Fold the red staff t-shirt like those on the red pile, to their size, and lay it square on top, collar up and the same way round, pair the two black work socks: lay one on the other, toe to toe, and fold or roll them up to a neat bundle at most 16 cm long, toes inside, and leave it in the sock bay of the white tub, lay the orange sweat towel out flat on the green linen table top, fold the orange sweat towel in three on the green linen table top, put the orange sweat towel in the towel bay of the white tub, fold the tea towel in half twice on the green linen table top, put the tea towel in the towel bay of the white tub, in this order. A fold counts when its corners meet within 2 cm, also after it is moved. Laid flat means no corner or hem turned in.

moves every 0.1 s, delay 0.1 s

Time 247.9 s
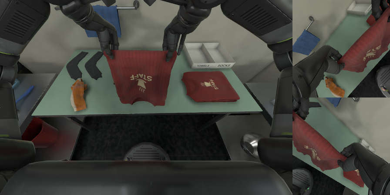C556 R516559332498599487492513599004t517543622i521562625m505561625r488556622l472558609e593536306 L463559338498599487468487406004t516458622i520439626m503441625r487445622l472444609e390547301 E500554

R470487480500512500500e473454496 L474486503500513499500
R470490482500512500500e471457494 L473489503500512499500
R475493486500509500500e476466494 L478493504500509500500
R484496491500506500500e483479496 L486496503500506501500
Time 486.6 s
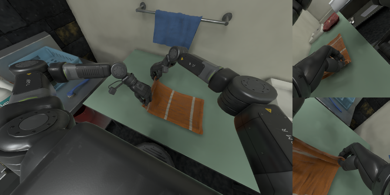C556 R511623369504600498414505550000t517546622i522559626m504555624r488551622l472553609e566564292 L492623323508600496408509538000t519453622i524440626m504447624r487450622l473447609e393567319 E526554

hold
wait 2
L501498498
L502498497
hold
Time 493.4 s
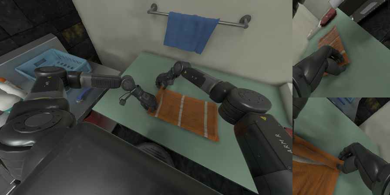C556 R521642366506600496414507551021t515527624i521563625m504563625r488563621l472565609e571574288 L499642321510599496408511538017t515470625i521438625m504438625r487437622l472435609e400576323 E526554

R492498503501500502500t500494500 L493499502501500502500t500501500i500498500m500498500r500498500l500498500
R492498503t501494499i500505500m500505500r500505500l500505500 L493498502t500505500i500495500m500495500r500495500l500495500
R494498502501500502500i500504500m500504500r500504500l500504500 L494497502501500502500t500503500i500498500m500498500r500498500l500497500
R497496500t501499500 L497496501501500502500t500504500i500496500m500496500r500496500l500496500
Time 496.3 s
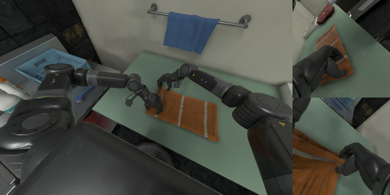C556 R525640362499600501414498551044t515517625i521576626m504577626r487577621l472579609e582574284 L504640318502600499408503538044t515483624i521423626m504424625r487423622l472421609e406576327 E526554

R500509499 L500509499
R500507499 L500507499
R500505499t500499500i500502500m500501500r500501500l500502500 L500505499t500501500i500499500m500499500r500499500l500499500
R499502499t500497500i500503500m500502500r500503500l500503500 Lt500501500
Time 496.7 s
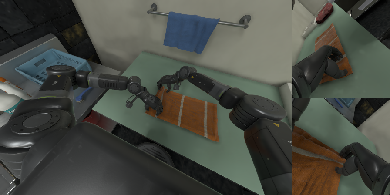C556 R525643362499600501414498551045t515517625i521576626m504577625r487577621l472579609e580577284 L504644318503600499408503538044t515483624i521424626m504424625r487423622l472421609e407578327 E526554

R498502500t500498500r500502500l500501500 Lt500502500i500498500m500498500r500498500l500498500
R498502501t500494499i500506499m500505499r500504500l500504500 L499502500m500497500
R498502501t500497499i500504499m500503499r500501500l500501500 Lt501503500i500496500m500496500r500498500l501498500
R498502500t500493499i500508499m500508500r500505500l500505500 Lt501504500
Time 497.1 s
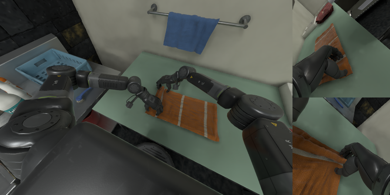C556 R525644363499600501414498551052t515513624i521580625m504580625r487581621l472583609e579577285 L504644319503600499408503538046t515483624i521423625m504422625r487421622l472419609e407578327 E526554

R497501500t500495500m500505501r500503500l500502500 L498502500t501506500i500495500m500497500r500498500l500498500
R497501500t500492500i500509500m501509500r500506500l500505500 Ll500499500
R498501500i500505500m501505500r500503500l500503500 Lt500508501i500496500m500497501l500499500
R498501500t500491500i499507500m500508500r500505500l500504499 L498502499l500499500
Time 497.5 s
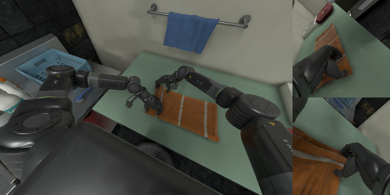C556 R523644364499600501414498551066t515508624i521589625m504588625r487586622l472588609e578577285 L504644319503600499408503538050t515484624i521419625m504419625r487419622l472417609e406578327 E526554

R498501500r500503500l501501500 L498502500t500508501i499497500m499497501r500498500l500498500
R498501500t500490500i500506500m500507500r500505500l501503499 Lt500508500
R498501500t500491500i500504500m500505500r500504500l500503499 L498502500t500509500i500497500m500497500
R498501500t500491500i500501501m500506500r500505500l500505498 L497502500t500509500l500499500
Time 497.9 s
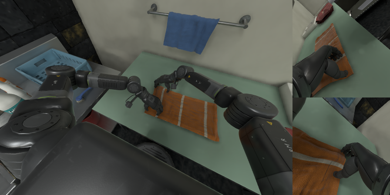C556 R522644364499600501414498551080t515500624i521595625m504595625r487591622l473591609e577577286 L504644319503600499408503538055t515487624i520416625m504417626r487417622l472415609e406578327 E526554

R498501500t501492499i500501501m500506500r500505500l499507497 Lt500510500i500498500m500497500r501498500l500498500
R499501500t501493499r500504500 Ll500499500
R499501500t501492499i501503500m500505500r500505500l499505498 L498502500t501511499i500498500m500497499r500498500l500499500
R498501500i501504500 Lt501511499
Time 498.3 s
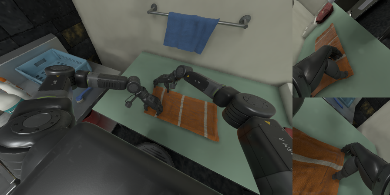C556 R521644365499600501414499551090t515493624i521596626m504601625r487596622l473595607e575577286 L503643319503600499408503538059t515489625i520415625m504415626r488416622l472414609e406578327 E526554

R497501500t500494498i500506499m500505499r500505500l500506497 L497502500t501510499m500497500r500498500l500498500
R497501500i500505499 L497502500m500500501
R497500500t500505501i500498500m500498500r500498500l500499501 Lt500505500i501500500r500501500l500501500
Rt500512504i500493501m500494501r500493500l500495502 Lt500496501i500503500m500502500r500505500l500506500
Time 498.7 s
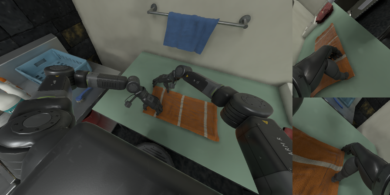C556 R520644365499600501414498551096t515486622i521602625m504605624r487602622l473600605e574577287 L502644319503600499408503538064t515493624i521414625m504413625r488414622l472412609e405578327 E526554

Ri500494501r500493500 Lt500489500i500506500m500503499
Rt500507502r500495500 Lt500487500i500508500m500504500r500504500
Rt500503501i500499500l500499501 Lt500490500i500505500r500503500l500502500
R501501499 Lt500493500i500504500m500503500r500504500l500504500
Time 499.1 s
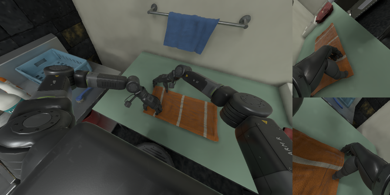C556 R520644366499600501414498551090t515493624i521596626m504599625r487594622l472595607e574577287 L502644320502600499408502538054t515487624i521420625m504417625r488419622l472418609e405577327 E526554

Rt500501500i500501499 Lt500496500m500503500r500505500l500505500
Lt500497500i500502500
Lt500498500m500502500r500503500
Rr500499500l500499500 Ll500501500
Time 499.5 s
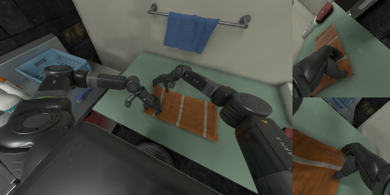C556 R520644366499600501414498551091t515492624i521597625m504599625r487593622l472594607e574577287 L502644320502600499408502538051t515487625i521421625m504419625r488425622l472423609e405577327 E526554

R501500499r501500500l499500500 Lt500498500i500501500r500500499
R501497499499500500500t500501500i500501500m499500500r500504500l500503499 L500500499t500501500i500497500m500499500r500495500l501496500
R501493499499500499500t500502500r500506500l500504498 L500498499500500501500t500502500i500496500m500497500r500492500l501493500
R500487499i500501500r500505500l500504498 L500494499t500503500i500495500r500492500
R500484498t500502500i500498500r500499500l500499500 L501491498501500501500t500502500i500498500m500499500r500496500l500496500
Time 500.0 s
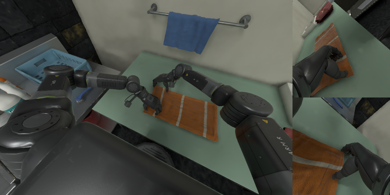C556 R520642365500600500414500551090t515494624i521598625m503599625r488598622l472596607e573576287 L502643319501600499408502538054t515487625i521419625m504418625r488419622l473418609e405577326 E526554

R501485498t500510502i500493501m501497500r500494500l500498501 L501489498r500499500
R502488498t500503500i500497500m501498500r500499500l500501500 L501489498t500496500i500501500r500505500l500504500
R503491497m501500500r500498500l500501499 L500490499500500501500t501491499i500504500m500502500r500506500l500505500
R504492497t500507500i500497500m500498500r500498500l499500500 L501491499t500499500i500501500m500501500r500503500l500502500
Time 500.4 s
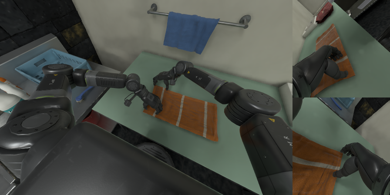C556 R520638365500600500414500551081t515500625i521594626m504597625r488595622l473594607e576573287 L502640319501600500408501538054t515487625i521418625m504417625r488420622l473418609e405576327 E526554

R506493495t500500499i500498500r500499500l499500500 L504491498t500495500i500504500m500503500r500498500l500498500
R509493495t500503500i500496500m500495500r500496500l499500500 L507492496t500502500i500501500r500498500l500498500
R511493493t500501500m500495500 L509492495
R512494493t500505500i500496500m500495500r500496500l500498501 L511493494t500502500i500501500m500501500r500501500l500501500
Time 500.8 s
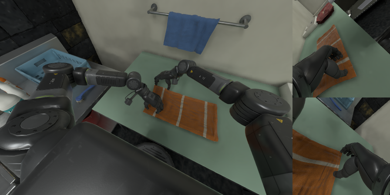C556 R523635364500600500414500551075t515502624i521591625m504594625r488592622l473591609e579572286 L504637319500600500408500538048t515484624i521421625m504420625r488420622l473418609e406575327 E526554

R513495492m500495500r500497500 L513493494i500501500m500501500e511498507
R514495491t500503500i500495500m500495500r500495500l500497500 L515494493t500497500r500502500l500502500
R517495491t500503500m500495500l500498500 L517494492t500493500i500503500m500502500
R518496490t500504500i500495500m500495500r500495500l500497500 L519494490t500499500i500501500m500501500
